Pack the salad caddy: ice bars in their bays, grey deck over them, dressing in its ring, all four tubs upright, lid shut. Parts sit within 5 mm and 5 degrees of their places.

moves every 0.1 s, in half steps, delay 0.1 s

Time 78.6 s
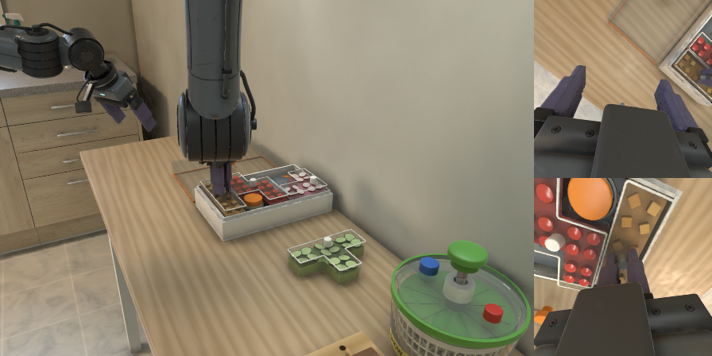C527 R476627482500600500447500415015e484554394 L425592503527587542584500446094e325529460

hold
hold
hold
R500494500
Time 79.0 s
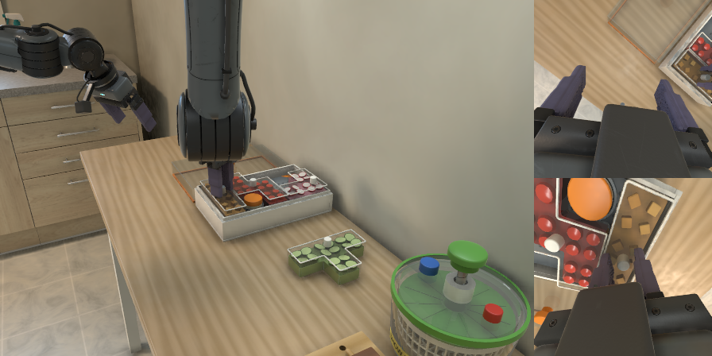C527 R476627482500600500447500415030e484554394 L425592503527587542584500446094e325529460

R500478500
R507464496500498500500
R528462480500490500500
R553470462499480501500
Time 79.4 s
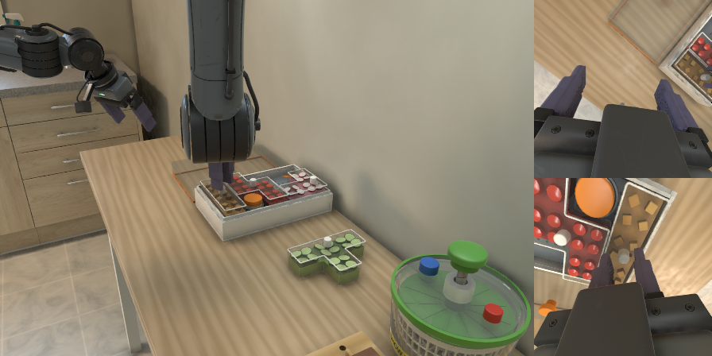C527 R478622481500600500448500415030e486554393 L425592504527587542584500446094e325529460

R574480446499472501500
R587488439500466500500
R592494433500464500500
R592498436500464500500
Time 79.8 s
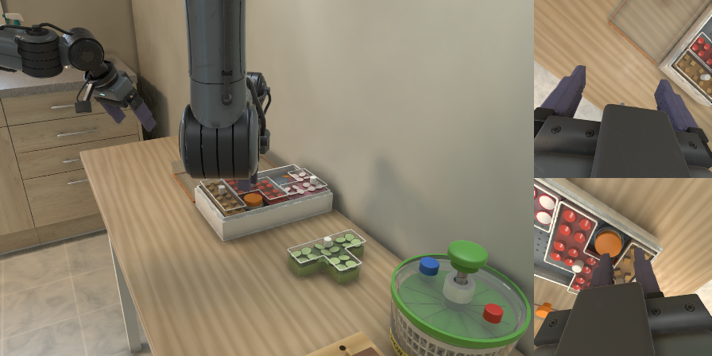C527 R497617467499600500472500404030e487554378 L425592503527587542584500446094e325529460

R591502437499464499500
R591506435499464499500
R592510433500464500500
R589516436500466500500
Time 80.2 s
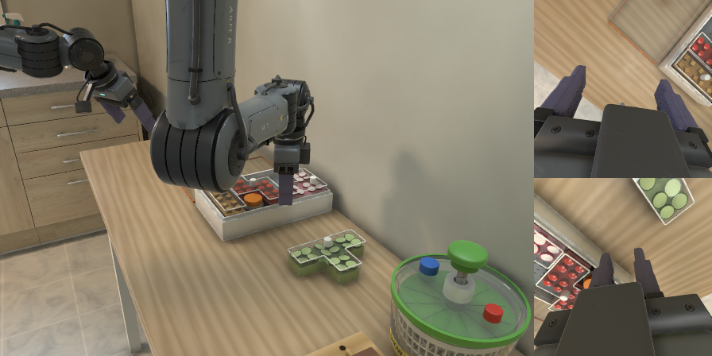C527 R515618454500600500496500400030e483553371 L425592503527587542584500446094e325529460

R582524443499468499500
R570530451499472499500
R547532468501482499500e509502505
R525530483500492500500
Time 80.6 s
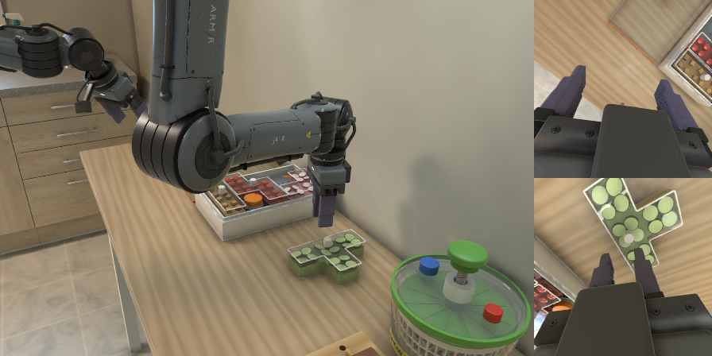C527 R533625442500600500520500402030e479553372 L425592503527587542584500446094e325529460

R511516491
hold
R499500501501500499500
hold
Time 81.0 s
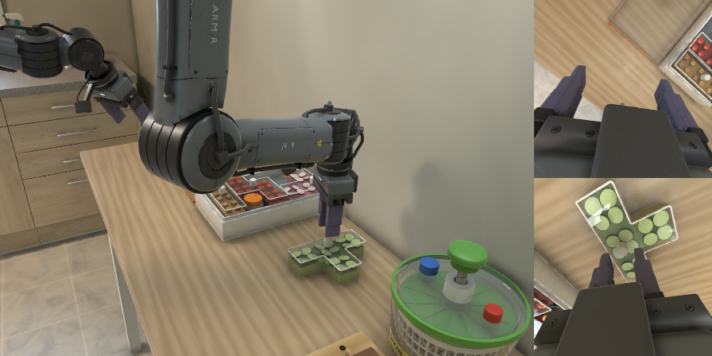C527 R534627441500600500521500402030e480553372 L425592503527587542584500446094e325529460

hold
R501510501
R501520501
R500526500
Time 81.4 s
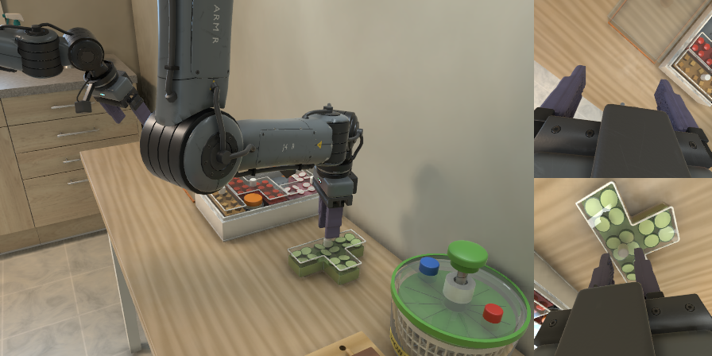C527 R534629441500600500521500402030e481553372 L425592503527587542584500446094e325529460

R500530500
R500526500
R500518500
R500510500
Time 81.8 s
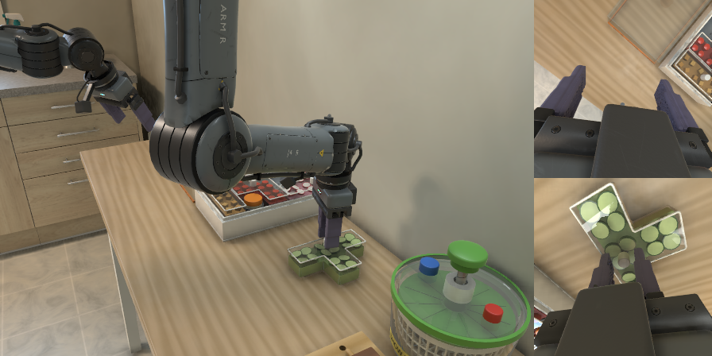C527 R534635441500600500521500402030e484553372 L425592503527587542584500446094e325529460

R500506500
hold
hold
hold
R500500500499500501470
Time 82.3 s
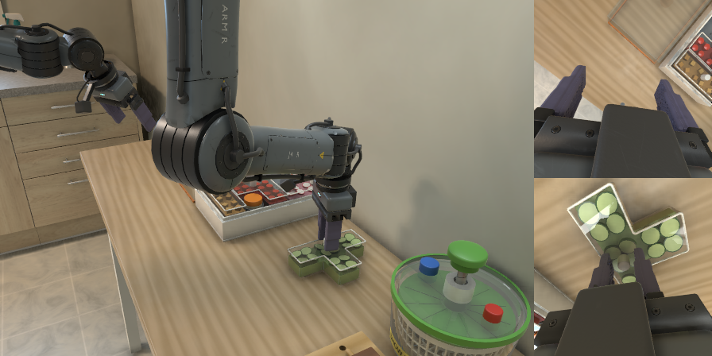C527 R534636441500600500521500402030e484553372 L425592503527587542584500446094e325529460

hold
hold
hold
hold
